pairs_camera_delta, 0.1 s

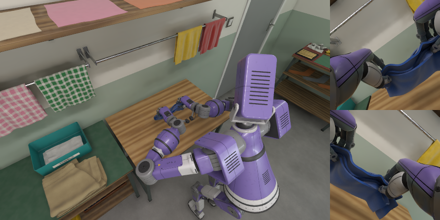R 101 -37 1152, -37 19 91, -50 -86 -2, 2, tips 21 42 123, 23 61 127, 5 56 125, -12 50 122. L -18 26 1092, -33 17 93, 43 90 -1, 2, tips 21 -41 123, 24 -60 126, 3 -57 125, -13 -53 122. Base. Camera 1052, 2 -66 -75

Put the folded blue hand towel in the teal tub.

R: position x=-18 y=-12 z=-15 rotation rx=+1.5 ry=-1.4 rz=+0.6 grip=-2 thumb thumb_x=-1 thumb_y=+32 thumb_z=-18 index index_x=-3 index_y=-28 index_z=-12 middle middle_x=+0 middle_y=-12 middle_z=-6 ring ring_x=+0 ring_y=+0 ring_z=+0 | L: position x=-18 y=-13 z=-14 rotation rx=+2.2 ry=-0.9 rz=+0.9 grip=-2 thumb thumb_x=+0 thumb_y=-34 thumb_z=-19 index index_x=-4 index_y=+24 index_z=-11 middle middle_x=+1 middle_y=+9 middle_z=-5 ring ring_x=+0 ring_y=+0 ring_z=+0
